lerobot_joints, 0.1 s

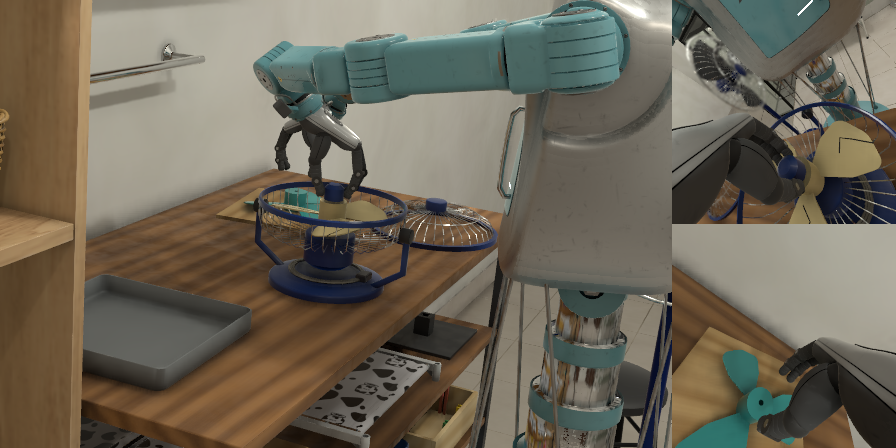R joints 75 43 -90 49 -118 38 -137, 643 -447 99, 0 0 -100, 94 -35 0, 60, tips 15 9 124, 21 84 126, 4 84 125. L joints 82 -13 -88 32 113 -94 -111, 447 -62 171, 0 0 -100, 90 43 0, 29, tips 15 -24 125, 21 -69 126, 4 -68 126. Torso joints 341. Base. Camera -67 1688 642, 27 -92 -28, -95 -30 9
{"right_j1.pos": 74.5, "right_j2.pos": 43.1, "right_j3.pos": -89.5, "right_j4.pos": 49.2, "right_j5.pos": -118.3, "right_j6.pos": 38.4, "right_j7.pos": -137.4, "right_grip.pos": 62, "right_thumb_x.pos": 14.9, "right_thumb_y.pos": 9.4, "right_thumb_z.pos": 124.2, "right_index_x.pos": 21.0, "right_index_y.pos": 84.5, "right_index_z.pos": 125.7, "right_middle_x.pos": 4.2, "right_middle_y.pos": 84.0, "right_middle_z.pos": 125.2, "left_j1.pos": 81.9, "left_j2.pos": -12.9, "left_j3.pos": -87.7, "left_j4.pos": 32.0, "left_j5.pos": 113.1, "left_j6.pos": -94.5, "left_j7.pos": -110.6, "left_grip.pos": 30, "left_thumb_x.pos": 15.2, "left_thumb_y.pos": -24.2, "left_thumb_z.pos": 124.8, "left_index_x.pos": 21.4, "left_index_y.pos": -68.9, "left_index_z.pos": 126.2, "left_middle_x.pos": 4.4, "left_middle_y.pos": -67.8, "left_middle_z.pos": 126.2, "t1.pos": 340.9, "forward.pos": 0.0, "left.pos": 0.0, "turn_left.pos": 0.0}

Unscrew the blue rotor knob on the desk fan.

{"right_j1.pos": 74.6, "right_j2.pos": 43.1, "right_j3.pos": -89.5, "right_j4.pos": 49.1, "right_j5.pos": -118.4, "right_j6.pos": 38.4, "right_j7.pos": -137.3, "right_grip.pos": 63, "right_thumb_x.pos": 14.9, "right_thumb_y.pos": 9.5, "right_thumb_z.pos": 124.2, "right_index_x.pos": 21.4, "right_index_y.pos": 84.7, "right_index_z.pos": 125.7, "right_middle_x.pos": 4.3, "right_middle_y.pos": 83.5, "right_middle_z.pos": 125.2, "left_j1.pos": 81.0, "left_j2.pos": -6.8, "left_j3.pos": -86.3, "left_j4.pos": 42.2, "left_j5.pos": 113.0, "left_j6.pos": -88.2, "left_j7.pos": -99.7, "left_grip.pos": 15, "left_thumb_x.pos": 15.7, "left_thumb_y.pos": -32.0, "left_thumb_z.pos": 122.7, "left_index_x.pos": 20.9, "left_index_y.pos": -63.9, "left_index_z.pos": 124.2, "left_middle_x.pos": 4.4, "left_middle_y.pos": -63.9, "left_middle_z.pos": 124.2, "t1.pos": 340.9, "forward.pos": 0.1, "left.pos": 0.0, "turn_left.pos": 0.0}
